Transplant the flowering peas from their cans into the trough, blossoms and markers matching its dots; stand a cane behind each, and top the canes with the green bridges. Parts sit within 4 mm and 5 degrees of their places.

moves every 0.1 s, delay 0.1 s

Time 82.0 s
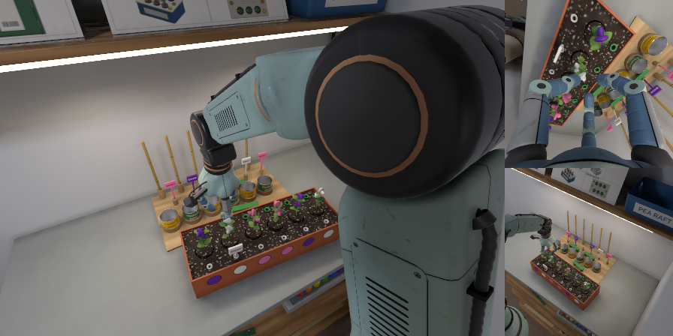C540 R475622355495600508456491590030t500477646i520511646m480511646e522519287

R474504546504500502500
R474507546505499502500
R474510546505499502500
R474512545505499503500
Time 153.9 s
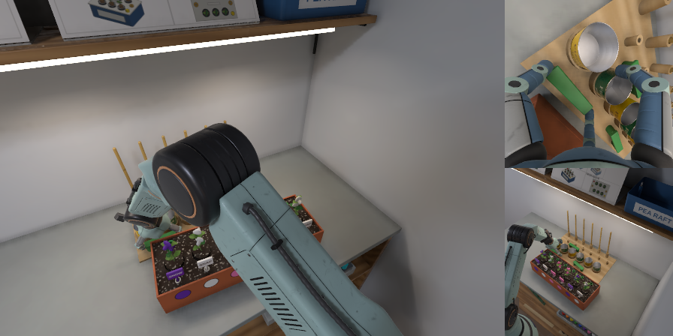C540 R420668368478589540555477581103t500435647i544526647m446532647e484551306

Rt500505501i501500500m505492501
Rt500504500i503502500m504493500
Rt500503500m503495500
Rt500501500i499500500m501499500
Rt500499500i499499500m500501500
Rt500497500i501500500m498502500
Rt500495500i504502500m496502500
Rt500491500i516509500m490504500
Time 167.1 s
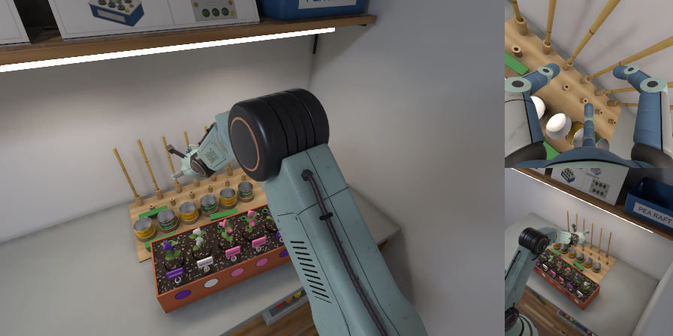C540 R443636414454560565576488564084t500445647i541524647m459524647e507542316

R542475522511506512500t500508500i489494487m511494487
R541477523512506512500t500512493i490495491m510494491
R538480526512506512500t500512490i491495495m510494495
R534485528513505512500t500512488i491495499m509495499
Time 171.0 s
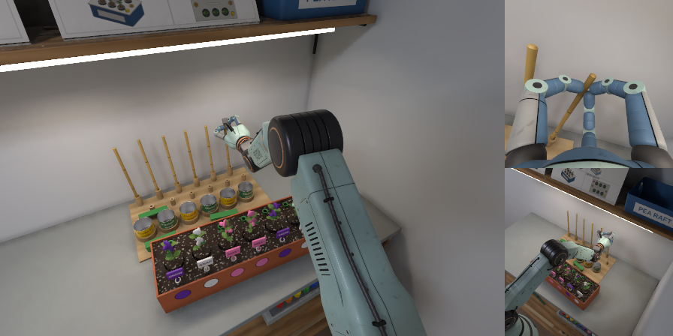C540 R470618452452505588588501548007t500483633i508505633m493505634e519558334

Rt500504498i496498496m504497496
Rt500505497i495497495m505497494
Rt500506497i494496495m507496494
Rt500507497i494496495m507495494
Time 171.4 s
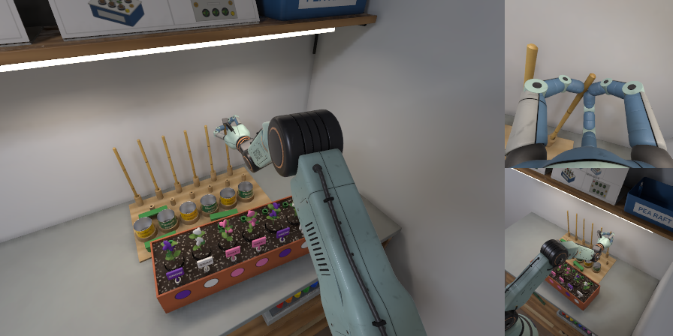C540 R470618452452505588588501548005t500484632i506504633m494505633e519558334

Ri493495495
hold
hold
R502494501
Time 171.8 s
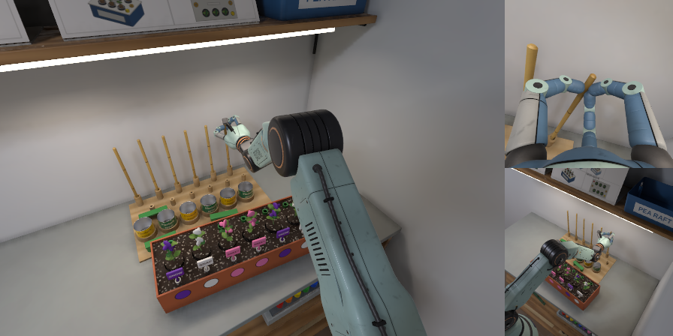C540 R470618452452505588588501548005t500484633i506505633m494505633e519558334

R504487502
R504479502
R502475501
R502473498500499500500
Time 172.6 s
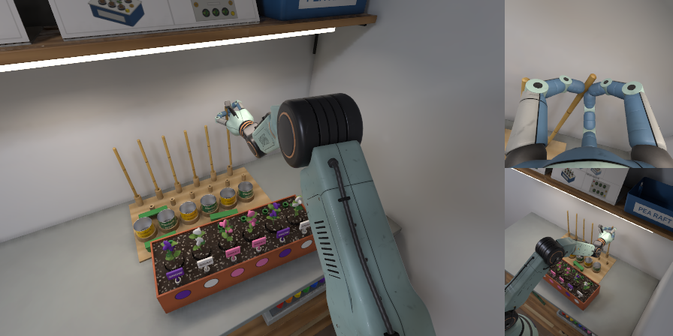C540 R474602450451505587587501549005t500484633i506505633m494505633e523547327

R533489460500498500500
R534492458500498500500
R534493458500497500500
R534493458500497500500
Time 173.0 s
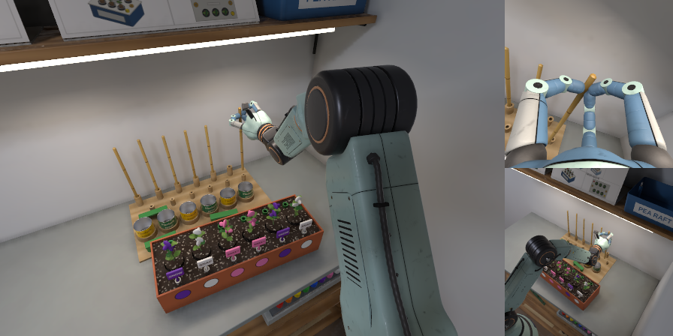C540 R488597433448505586586501552005t500484633i506505633m494505633e530534316

R534494458500498500500
R535494458500498500500
R535493458500497500500
R535493458500497500500
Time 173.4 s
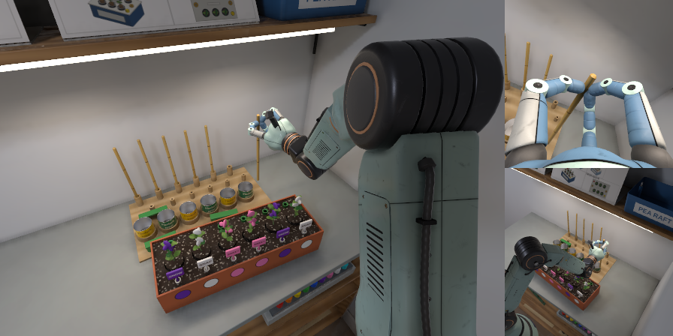C540 R503594415446505584584501554005t500484633i506505633m494505633e537525305

R534493459500498500500
R532494460500498500500
R529494463500498500500
R522496473500498500500
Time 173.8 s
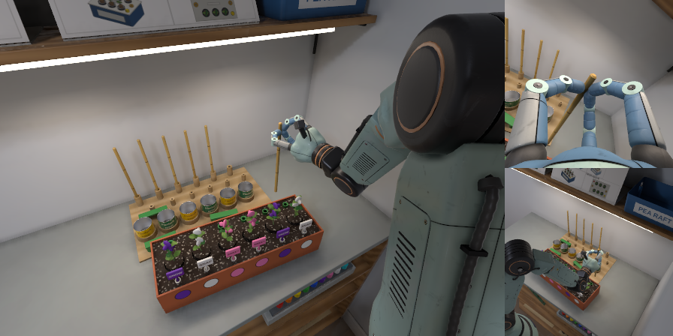C540 R518590397443504582582501557005t500484633i506505633m494505633e543519293

R515497483
R507499492500499500500
hold
hold
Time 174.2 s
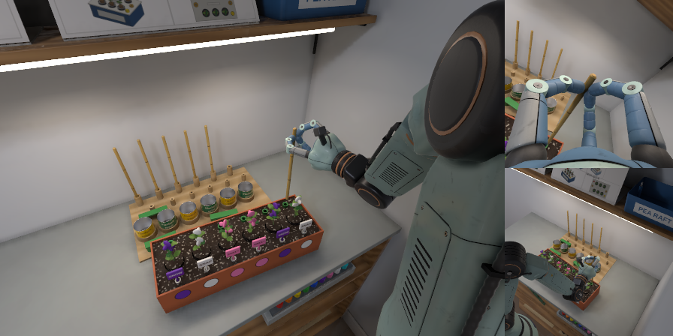C540 R525589388441504581581501559005t500484633i506505633m494505633e545517287

hold
hold
R501506500
R501512501500500501500
R500514501
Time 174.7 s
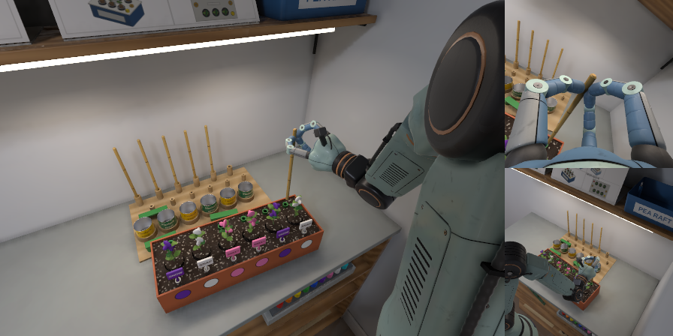C540 R525590388441505581581501559005t500484633i506505633m494505633e545517288

R500514500499500501500
R500514500
R500516500
R500521500
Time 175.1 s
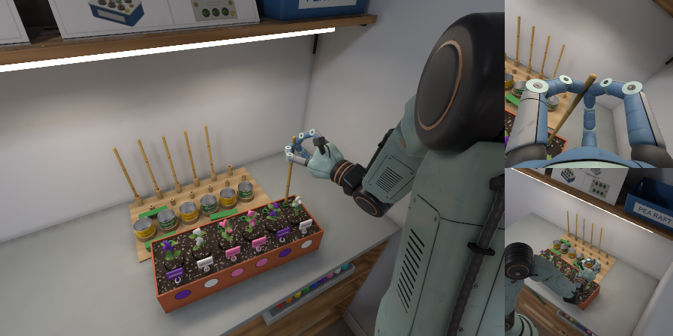C540 R525596388441504581581503559005t500484633i506505633m494505633e547520294

R500525500
R500525500
R500524500
R500519500
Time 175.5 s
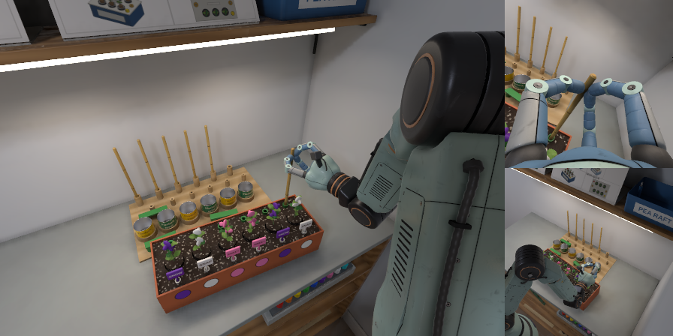C540 R525606388441504581581503559005t500484633i506505633m494505633e549524303

R500513500
R500506500
hold
hold
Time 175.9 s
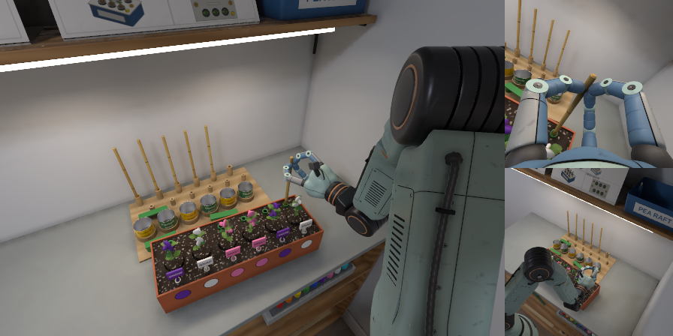C540 R525612388441504581581503559005t500484633i506505633m494505633e550528308

Rt500506497i495496495m506495495
Rt500503498i501499497m500499497
Rt500499499i507502499m494502499
Rt500498500i509504500m491504500
Ri509503501m491503501
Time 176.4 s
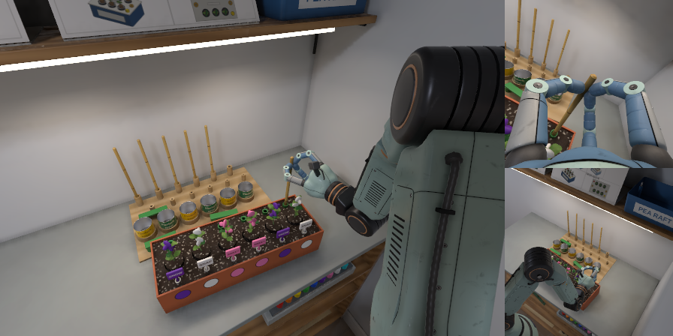C540 R525612388441504581581503559007t500485632i508506632m493506632e550528308

Ri505502501
Rm498501500
hold
Ri499500500
hold
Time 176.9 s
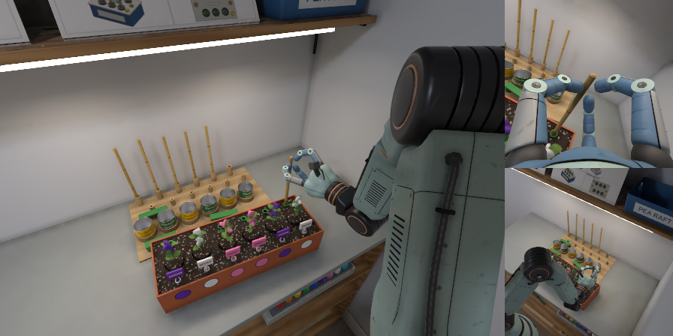C540 R525612388441504581581503559019t500482633i515509633m484509633e550528308

hold
R505500493t500498500i502501500m498501500
R510500486
R510497486t500498500
R508494488
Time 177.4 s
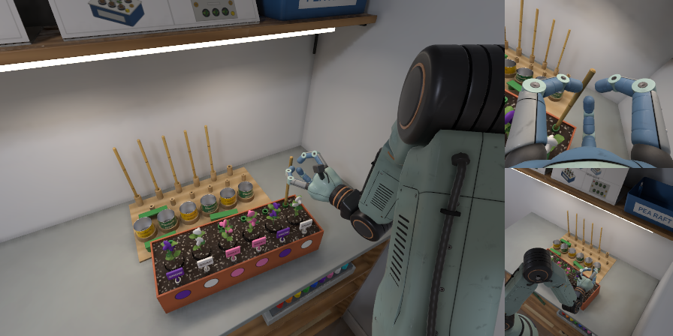C540 R528612384441504581581503559022t500481633i516510632m483510633e552527307

R504490486
R502487483500501500500
R497490483500502500500
R489496488
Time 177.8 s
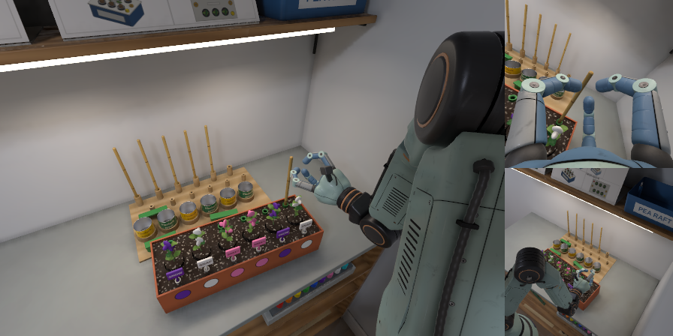C540 R530607378442504582582503558024t500480633i517510633m483510633e552524301

R476500499500501500500
R464500510500501500500
R456500517500502500500
R453500521
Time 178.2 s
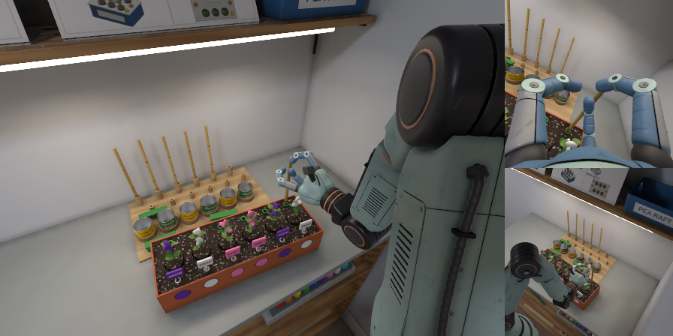C540 R518607379444504583583503556024t500480633i517510633m483510633e546522299

R453501523500501499500
R454502525500502499500
R456503529500502500500
R458504531500502500500
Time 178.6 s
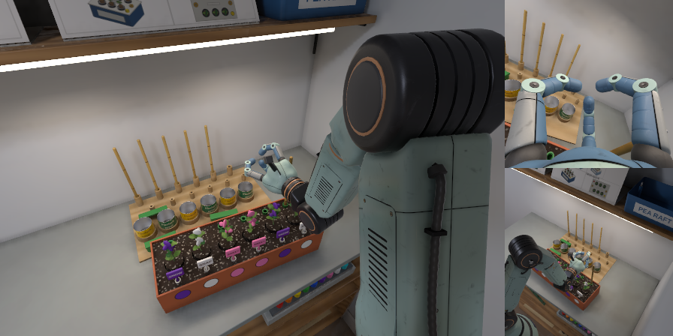C540 R498608389446505584584502554024t500480633i517510633m483510633e535524302

R460505535
R463507537500502500500
R467509539
R469510541500502499500
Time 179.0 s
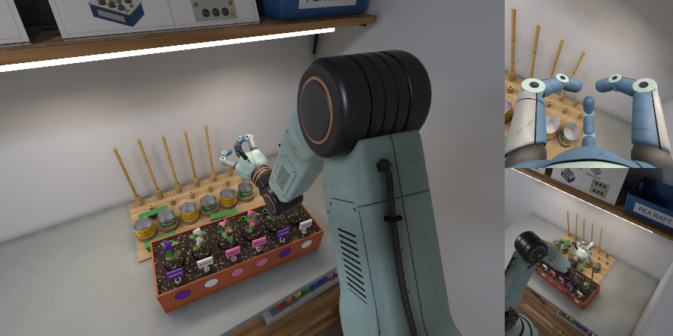C540 R480610404448505586586502552024t500480633i517510633m483510633e525530309

R472510543500502499500
R473511543500502500500
R475511541
R477509538500502500500
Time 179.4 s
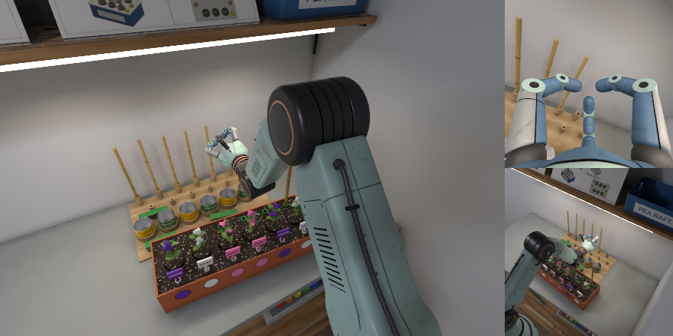C540 R467615423451505587587501549024t500480633i517510633m483510633e518540319

R483507528
R490505518
R496502509
hold
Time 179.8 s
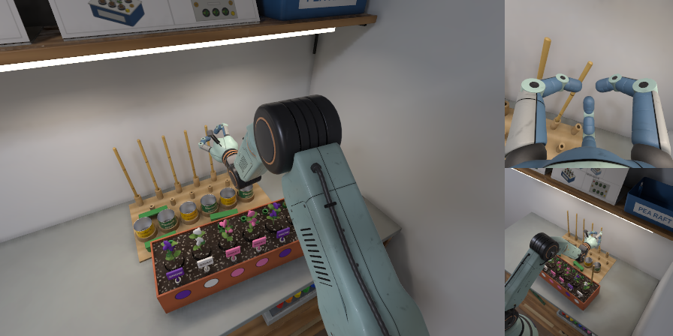C540 R461617433452505588588501548024t500480633i517510633m483510633e513549325

hold
hold
hold
R497501505
R493501509500500499500
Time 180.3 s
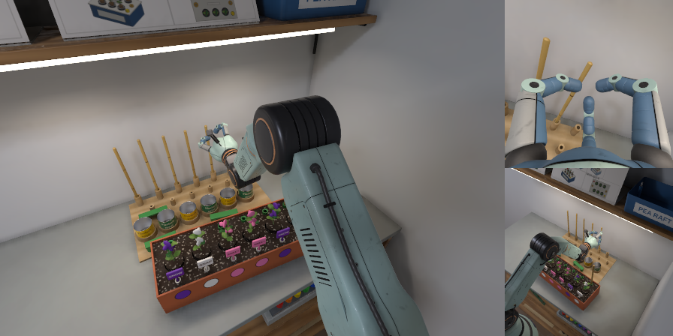C540 R461617434452505588588501548024t500480633i517510633m483510633e513549325

R491501512
R491500512
R492500512
R493501512
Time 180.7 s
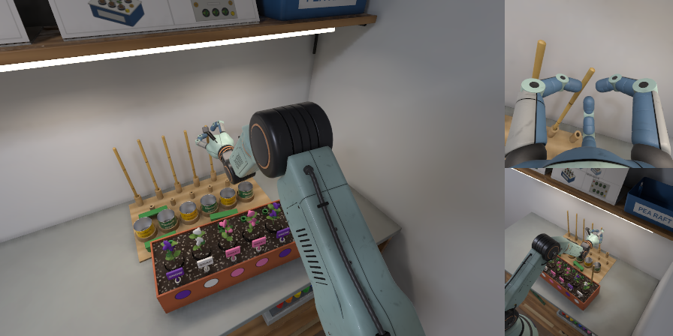C540 R457618439452505588588500548024t500480633i517510633m483510633e512552327

R494500511
R495501509
R497500505
hold
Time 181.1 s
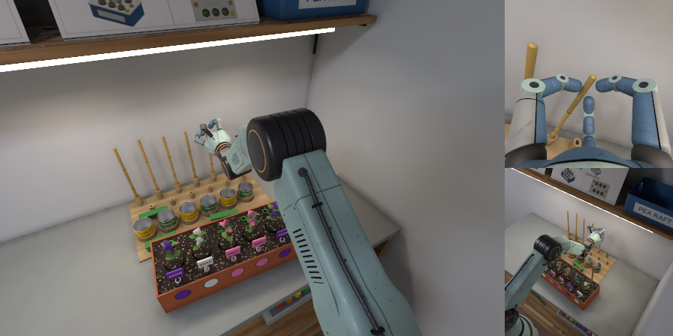C540 R454618443452505588588500548024t500480633i517510633m483510633e510556329

hold
hold
Rt500506500i496498500m504497500
hold
Ri496498500m505498500
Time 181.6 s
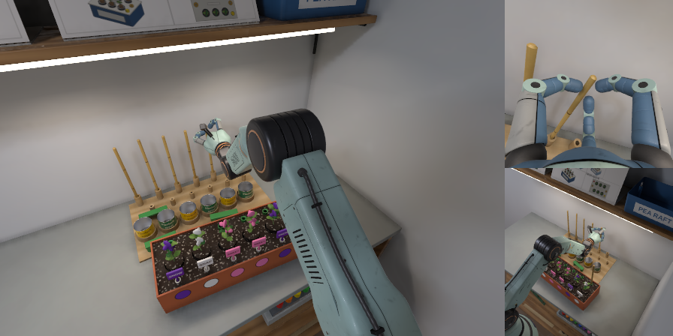C540 R454618443452505588588500548019t500483633i516509633m484509633e510556329

Rt500504500i496497500m505498500
Rt500499500i496497500m505497500
Ri496497500m505497500
Ri495497499m505496499
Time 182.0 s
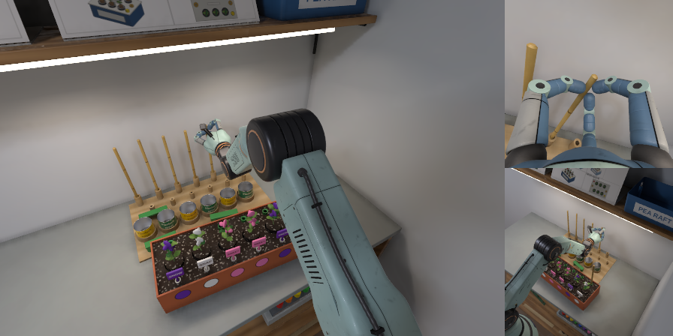C540 R454618443452505588588500548011t500485633i511507633m489507634e510556329

Ri495497500m505496499
Ri495497500m505496499
Ri495497499
Rt500503498i498498497m503498497
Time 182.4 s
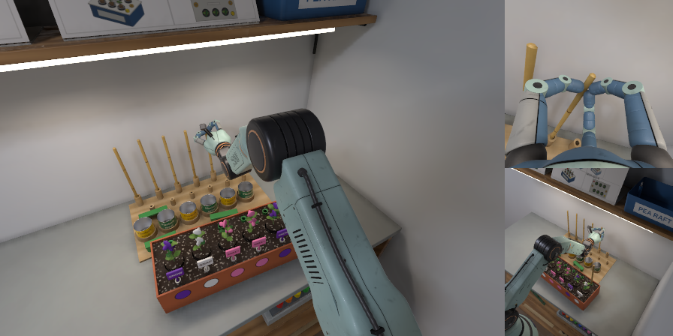C540 R454618443452505588588500548006t500483633i507504634m493504634e510556329

Rt500506497i495497495m505497494
Rt500507496i494497494m507496493
Rt500508496i493495494m508495493
hold
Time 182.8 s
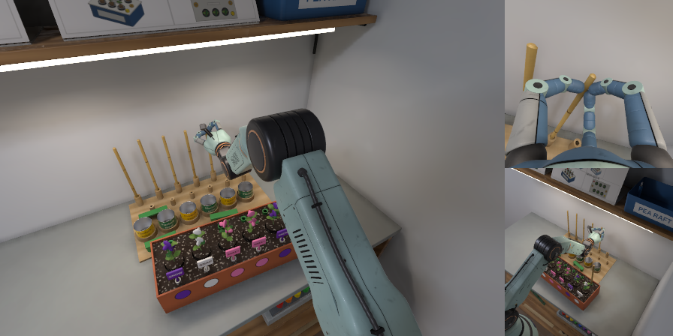C540 R454618443452505588588500548005t500484633i507505633m493505633e510556329

hold
R502494502
R504487503
R503480502
R502475500
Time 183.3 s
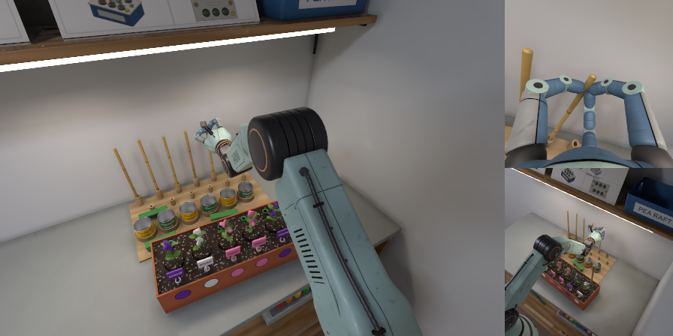C540 R455615444452505588588500548005t500484633i507505633m493505633e511555329

R502473498500503500500
R504473494500507500500
R511477483500511500500
R520481471500513500500
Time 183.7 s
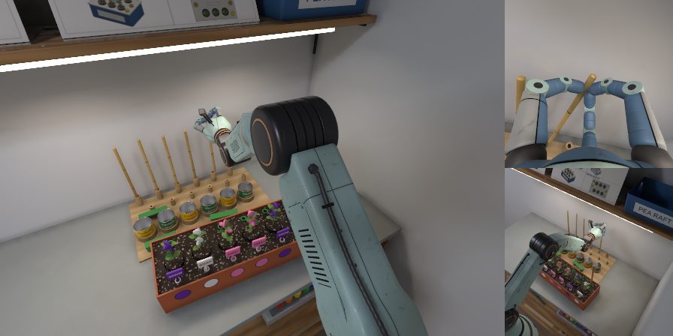C540 R456604443456505590590500544005t500485633i507505633m494505633e512548324

R528486464500513500500
R532489459500512500500
R533492458500513499500
R533493458500514499500
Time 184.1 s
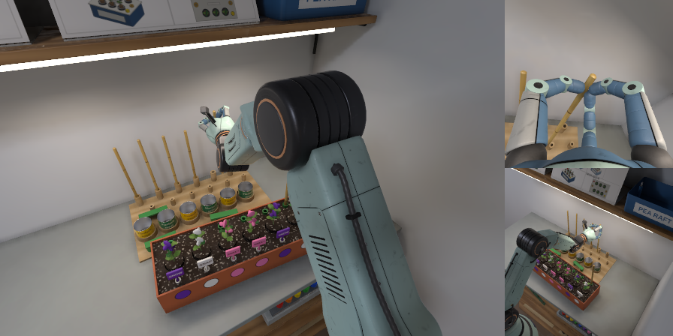C540 R468597429473505596596500527005t500485633i507505633m494505633e514535311

R533494459500515500500
R533493458500515500500
R533493458500515500500
R533493458500516500500
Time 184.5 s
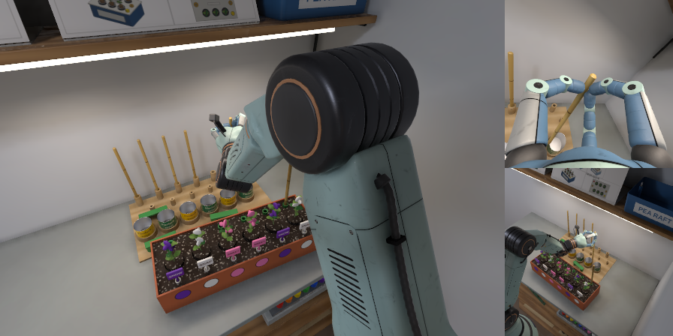C540 R483594410494505600600500506005t500485633i507505633m494505633e517525299

R534494458500516500500
R533493458500515500500
R532493460500515500500
R529494464500514500500
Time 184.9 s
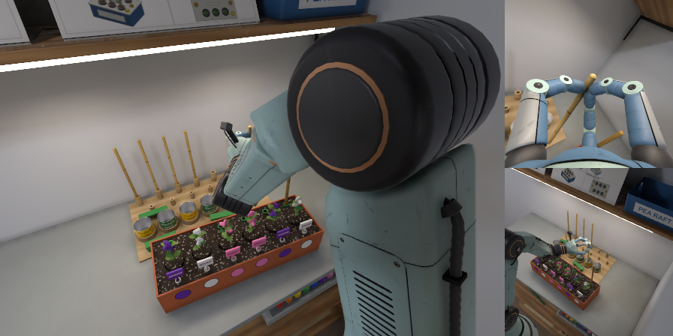C540 R498591392515505599599500485005t500485633i507505633m494505633e521519287

R521496474500510500500
R514498483500507500500
R507499492
hold
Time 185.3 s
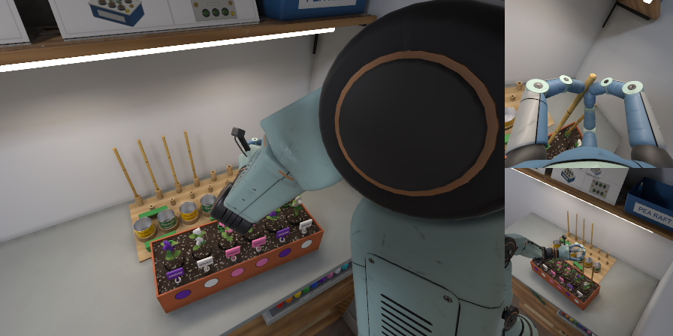C540 R509589380530505595595500470005t500485633i507505633m494505633e524516280

R500500500500501500500
hold
hold
R500506500501500501500
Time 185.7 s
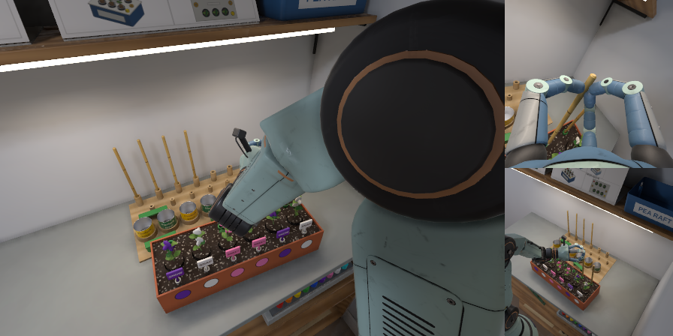C540 R509589379531505595595500469005t500485633i507505633m494505633e524516280

R500512500502500502500
R500514500501500502500
R500513500
R500515500
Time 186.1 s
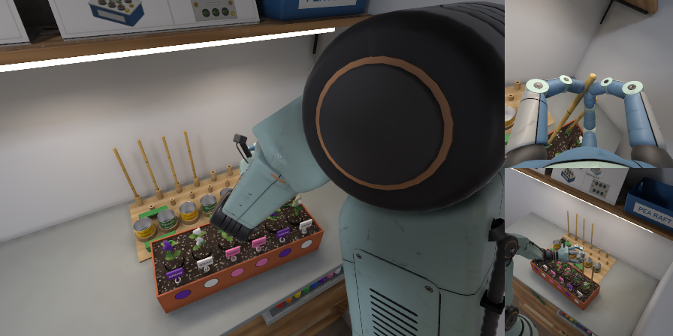C540 R509593379531504595595502469005t500485633i507505633m494505633e522518283

R500517500
R500521500
R500525500
R500526500
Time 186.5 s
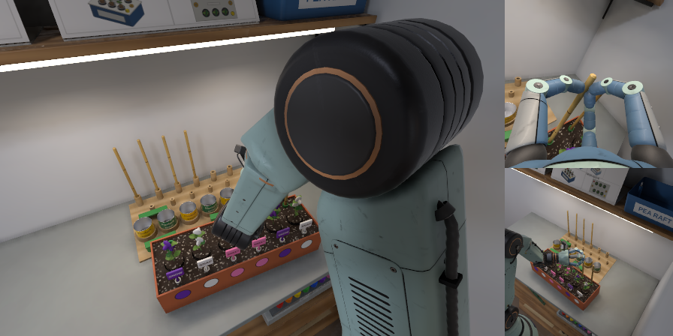C540 R509600379531504595595503469005t500485633i507505633m494505633e517521289

R500524500
R500519500
R500513500
hold
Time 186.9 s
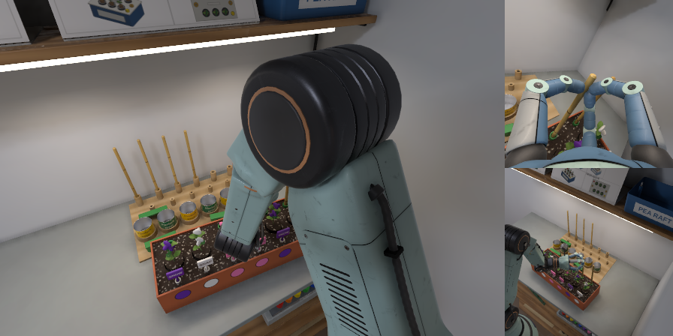C540 R509611379531504595595503469005t500485633i507505633m494505633e511526296

R500502500
hold
R500500500
hold
hold
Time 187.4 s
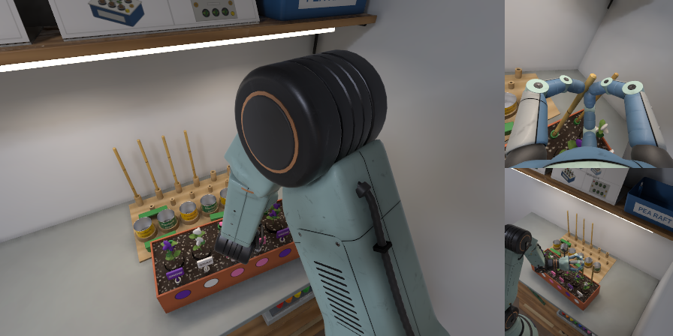C540 R509612379531504595595503469005t500485633i507505633m494505633e510528298

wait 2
Rt500505497i496497495m504496495
Rt500501499i503501498m497500498
Rt500498500i508504499m492503499
Ri509504500m491503500
Rt500498500m491503500
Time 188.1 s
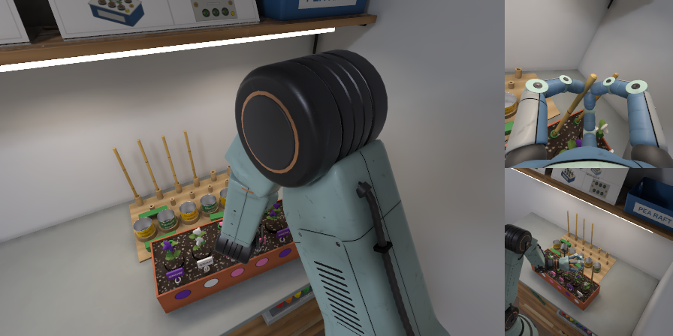C540 R509612379531504595595503469012t500484633i511507632m489507632e510527298

Ri503501501m496502501
Rm499501500
Rm501500500
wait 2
R498500492t500498500i502501500m498501500
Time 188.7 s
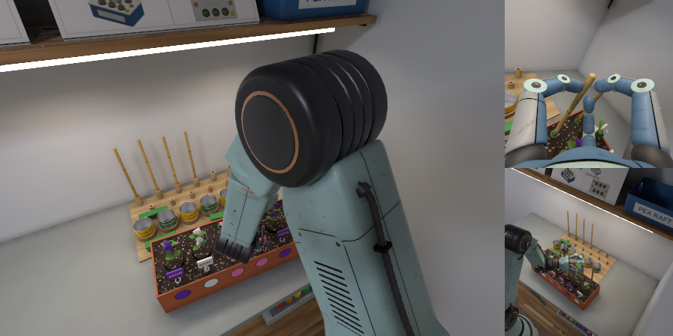C540 R509612379531504595595503469020t500482632i516509633m484509632e510528298

R495499484
R494496483500499500500
R493493486500497500500
R486489487500494500500
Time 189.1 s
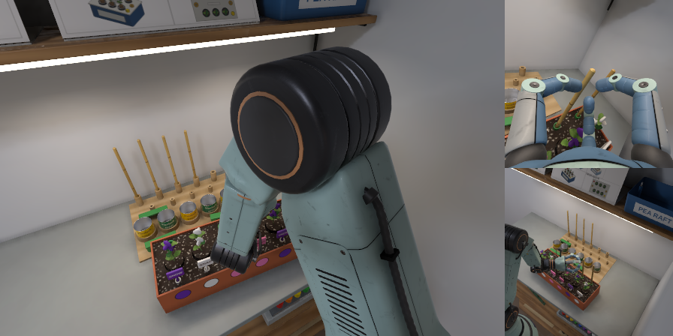C540 R507611373530504595595503470024t500480633i517510633m483510632e509526295

R476488487500491499500
R467492490500487499500
R461499498500485500500
R460504514500485500500
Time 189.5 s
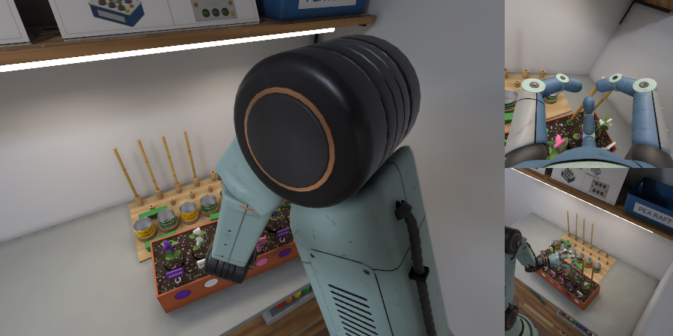C540 R495607369514504599599502485024t500480633i518510633m483510633e511523289

R461506529500486500500
R464507538500487499500
R466507542500488499500
R469507543500488500500
